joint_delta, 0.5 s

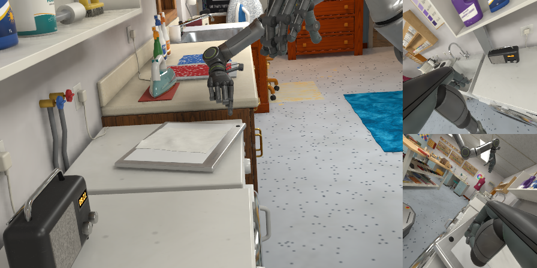R joints -24 67 61 145 -78 -118, 279 -695 76, 23 32 -92, 54 75 39, 0, tips 25 52 95, 20 57 148, 7 52 88, -12 48 79, -26 46 71. L joints 64 -17 90 -19 -115 17, 707 -49 422, 0 0 -100, -100 0 0, 114, tips 18 13 147, 25 -124 148, 5 -124 149, -15 -125 145, -33 -123 122. Torso joints 888. Camera 1425 541 563, -60 -74 -32, -75 65 -8

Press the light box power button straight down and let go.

R503489495485446470500t500501500i500501500m500500500r500500501l500500500
